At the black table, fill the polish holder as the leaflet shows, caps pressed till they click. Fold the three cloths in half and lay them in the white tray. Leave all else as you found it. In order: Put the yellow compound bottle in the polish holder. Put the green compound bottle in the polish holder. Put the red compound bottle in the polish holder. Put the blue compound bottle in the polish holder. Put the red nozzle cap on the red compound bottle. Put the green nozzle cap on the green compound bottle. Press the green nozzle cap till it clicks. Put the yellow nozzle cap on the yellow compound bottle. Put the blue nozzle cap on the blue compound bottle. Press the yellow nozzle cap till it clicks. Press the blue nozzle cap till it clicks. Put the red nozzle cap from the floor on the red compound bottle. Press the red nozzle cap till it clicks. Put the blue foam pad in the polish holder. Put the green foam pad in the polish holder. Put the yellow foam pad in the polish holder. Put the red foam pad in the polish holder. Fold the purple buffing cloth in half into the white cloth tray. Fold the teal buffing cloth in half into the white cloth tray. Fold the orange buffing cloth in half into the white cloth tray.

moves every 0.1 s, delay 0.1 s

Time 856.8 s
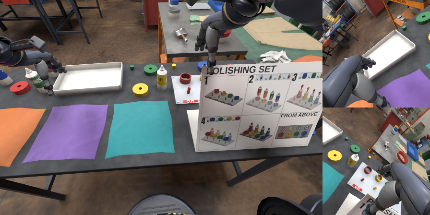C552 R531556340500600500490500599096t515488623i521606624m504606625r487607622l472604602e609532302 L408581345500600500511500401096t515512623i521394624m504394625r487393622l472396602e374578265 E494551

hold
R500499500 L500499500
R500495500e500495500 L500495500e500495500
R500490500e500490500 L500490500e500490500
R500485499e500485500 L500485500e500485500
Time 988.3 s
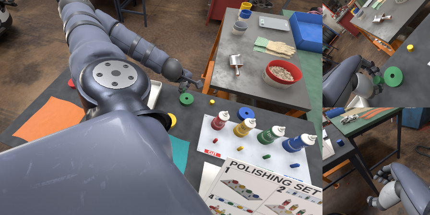C558 R627670153466569564593515533046t515516624i521577625m504577625r488578622l473580609e556592120 L528631359500600500441500419017t514471624i524439626m506438625r490459559l479460554e441549358 E565558

R508480504495496496500 L528478487500511499500
R509480504494497496500 L528478487500510500500m500502499
R509481503494497496500 L529479487500510500500t500496499
R509481503494496496500 L529479488500511500500t500497499r500500501l501500501
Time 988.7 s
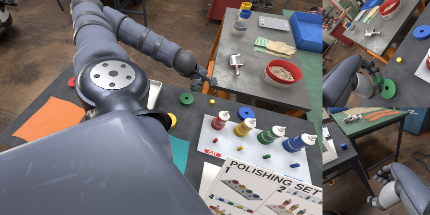C558 R631662154468576556592512537046t515516624i521577625m504577625r488578622l473580609e557584115 L540621353500600500429500429017t514471624i524439626m506438625r490459560l478460555e448550362 E565558

R509481503494496497500 L529479488500511500500i499501500
R509480503494497497500 L528479487499510500500t501496499r500500501
R509481504494497496500 L529482486500509500500t501494499
R508481504494496496500 L530486484500509500500i500502499
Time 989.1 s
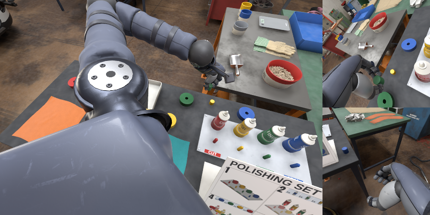C558 R635654155469583547591511541046t515516624i521577625m504577625r488578622l473580609e559576112 L553612348500600500419500441018t515471624i524439626m506438625r490459561l479460556e457550365 E565558

R509482505494496496500e508478497 L532491482500509499500t500495499r500500499l500500499e535496507
R509482506494496496500 L532495481500508499500t500496499m500503499
R508483508494497495500 L532497480500507500500
R507485510494497495500 L532499480500506500500
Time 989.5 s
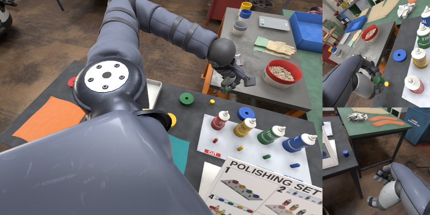C558 R638646157472589537589509545046t515516624i521577625m504577625r488578622l473580609e563567111 L566609340500600500412500452017t515471624i524439625m506438625r490459561l479460555e472549368 E565558

R506487512495496495500 L531500480500506500500t500494499
R506488513495496495500 L531500479500506500500r500500499
R506489514494497495500 L532499479500506499500l500500499
R506490516494497495500 L532500480500507499500t500495499
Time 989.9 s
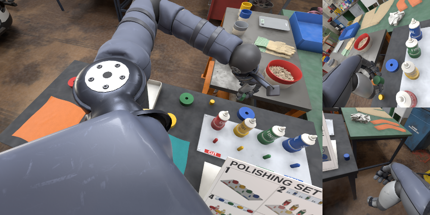C558 R641641162477593528587506549046t515516624i521577625m504577625r488578622l473580609e565561111 L580608331500600500408500460017t515470624i524439625m506438625r490459560l478460555e489550368 E565558

R504491517495497495500 L531500480500507500500t500496499e534498493
R504492518495497495500e502499501 L531500479500506500500l501500500e535497491
R505492518494497495500e503506503 L531499479500506499500e534499491
R505492518494496495500 L532499480500506499500r500500501e532501488
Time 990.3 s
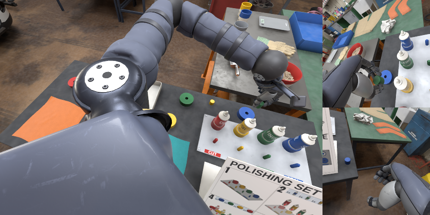C558 R644637169484597519585504553046t515516624i521577625m504577625r488578622l473580609e567559112 L594609322500600500405500470017t515471624i524439625m506438625r490459560l479460554e505549365 E565558

R504492518495496495500 L532499480500506500500l500500501e531501487
R504493518495497495500 L531500479500507500500e530500486
R505493518495497494500 L531501480500507499500
R504493519495497494500 L531502480500506499500
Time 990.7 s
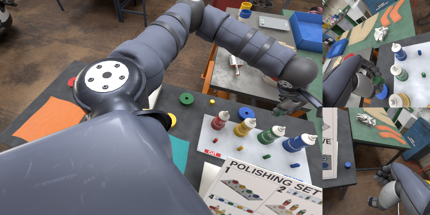C558 R646634177490599510582502557046t515516624i521577625m504577625r488578622l473580609e568563113 L608608313500600500402500479017t515471624i524439625m506438625r490459561l478460555e519549359 E565558

R504492518495497495500 L527506482500505499500
R504493516495497496500 L520515487500504500500
R503494513496497496500 L511519493
R502495510497498497500 L504518497499501499500
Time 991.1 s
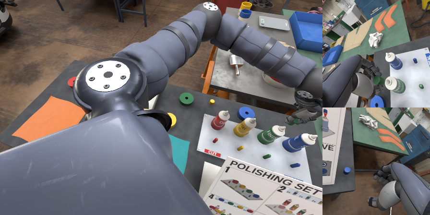C558 R648631184497600502580501560046t515516624i521577625m504577625r488578622l473580609e570569116 L618613307500600500401500486017t515471624i524439625m506438625r490459561l478460555e529552353 E565558

R501497506498499498500 L500512500
R500498503 L499505501500500500500
hold
L500500499
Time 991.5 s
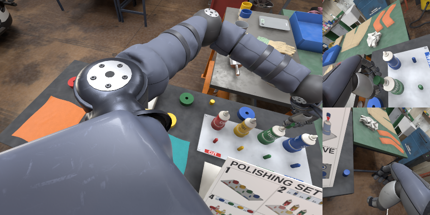C558 R649630186500600500579500561046t515516624i521577625m504577625r488578622l473580609e572572117 L619617306500600500401500487017t515471624i524439625m506438625r490459561l478460555e530555351 E565558

hold
hold
hold
L500502501
L501504501
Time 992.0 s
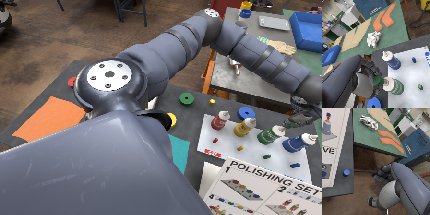C558 R649630186500600500579500561046t515516624i521577625m504577625r488578622l473580609e571572117 L619617306500600500401500487017t515471624i524439625m506438625r490459561l478460555e530555351 E565558

L501505501
L501505501
L500505501e501500499
L500505500e501499499
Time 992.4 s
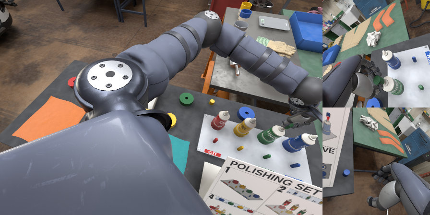C558 R649630186500600500579500561046t515516624i521577625m504577625r488578622l473580609e571572117 L619619307500600500401500487017t515471624i524439625m506438625r490459561l478460555e531556351 E565558

L500504500
L500505500
L500505500
L500505500
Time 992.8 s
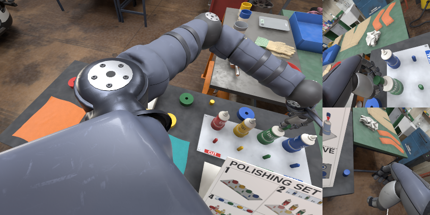C558 R649630186500600500579500561046t515516624i521577625m504577625r488578622l473580609e571572117 L620622307500600500401500487017t515471624i524439625m506438625r490459561l478460555e531557351 E565558

L500505500
L499505500
hold
L500501501
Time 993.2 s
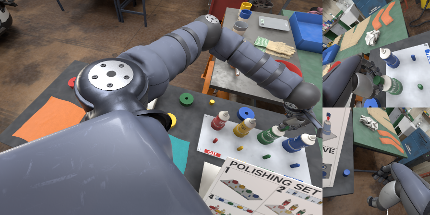C558 R649630186500600500579500561046t515516624i521577625m504577625r488578622l473580609e571572117 L619624307500600500401500487017t515471624i524439625m506438625r490459561l478460555e531558351 E565558

hold
R500500500
Lt500496499m500502499
Lt500499500i500501500m500501500
Lt500501500i500499500m500499500
Lt500502500i500497500m500498500
Lt500503500i500496500m500496500
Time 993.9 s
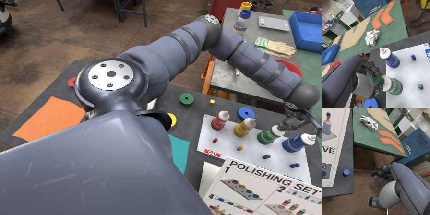C558 R649630186500600500579500561046t515516624i521577625m504577625r488578622l473580609e571572117 L620624307500600500401500487018t515472625i524439625m506438625r490459561l478460555e531558351 E565558

Lt500504500i500495500m500495500
Lt500504500i500494500m500494500r500500502l500500502
Ll501501503
Lt501501500r500500502
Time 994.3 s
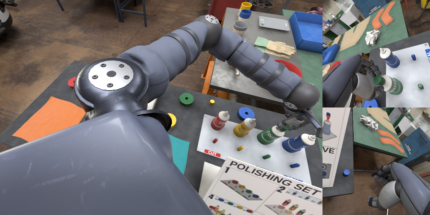C558 R649630186500600500579500561046t515516624i521577625m504577625r488578622l473580609e571572117 L620624307500600500401500487028t514476625i524433625m506432625r490459561l478460555e531559351 E565558

Lr500500502l500500502
Lr500500502l500500502
Lr500500502
hold
Lr500501501
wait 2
L500498500
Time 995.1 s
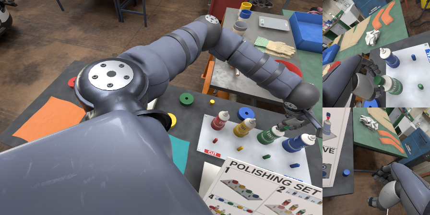C558 R649630186500600500579500561046t515516624i521577625m504577625r488578622l473580609e571572117 L620624307500600500401500487032t515477625i524430625m506430625r490460566l479461560e531559351 E565558

L500495500
L500491500
L499489500
L500489500
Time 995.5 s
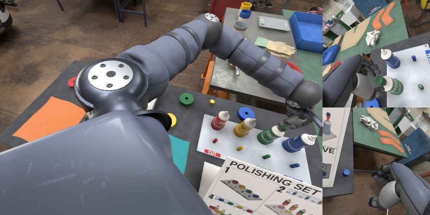C558 R649630186500600500579500561046t515516624i521577625m504577625r488578622l473580609e571572117 L620622307500600500401500487032t515477625i524430625m506430625r490460566l479461560e531558351 E565558

L500489501
L500491501
L500494501
L500497500
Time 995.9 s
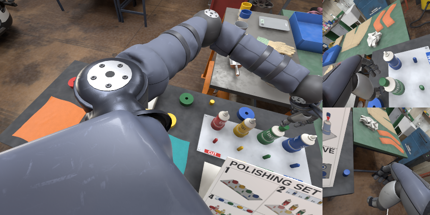C558 R649630186500600500579500561046t515516624i521577625m504577625r488578622l473580609e571572117 L620617307500600500401500487032t515477625i524430625m506430625r490460566l479461560e530556352 E565558

hold
L500500500
hold
L500500500i500499500
Lt515494500i500489501m501495502r500500502
Lt539476493i502465497m501477504r499500517l501502505
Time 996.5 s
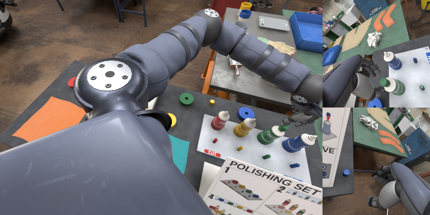C558 R649630186500600500579500561046t515516624i521577625m504577625r488578622l473580609e571572117 L620617307500600500401500487032t516477625i524429625m506430625r490460566l479461560e530555352 E565558

Lt549456477i503441482m500444496r496473548l497493528
Lt535442462i502444474m498430479r491422545l487458544
Lt502441455i500464477m498450479r493403514l477425524
Lt486459468i500486488r496425484l484429499
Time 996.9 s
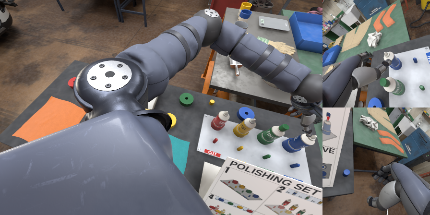C558 R649630186500600500579500561046t515516624i521577625m504577625r488578622l473580609e571572117 L620617307500600500401500487045t571425596i527366607m506364617r484410621l469440601e530555352 E565558

Lt490482485i500496496m499491492r501472486l494466489
Lt497498498i496510509m499503502r501496497l500490493
Lt499515510i491538525m499538517r501521512l501505503
Lt490529514i491571527m500587505r504571511l507536511
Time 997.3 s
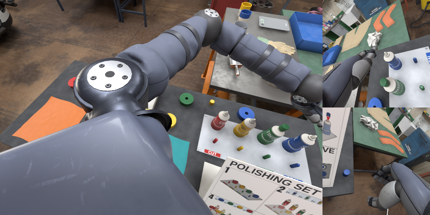C558 R649630186500600500579500561046t515516624i521577625m504577625r488578622l473580609e571572117 L620617307500600500401500487023t558398575i524365606m504355610r483363605l459386593e530555352 E565558

Lt478541510i496580513m502592468r506593476l516570493
Lt469542497i499552501m502560450r506570451l516565465
Lr503527455l505537460
Lt486517494i500505499r501503480l505508476
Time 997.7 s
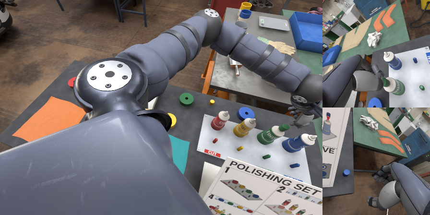C558 R649630186500600500579500561046t515516624i521577625m504577625r488578622l473580609e571572117 L620617307500600500401500487000t531444585i517447626m506455582r490460578l473460576e530555352 E565558

Lt494507498i500503499m500501496r500500493l504500493
Lt497504499i500504499l501499496
L499501500500500498500t498502499r500500499
L498501500500500495500
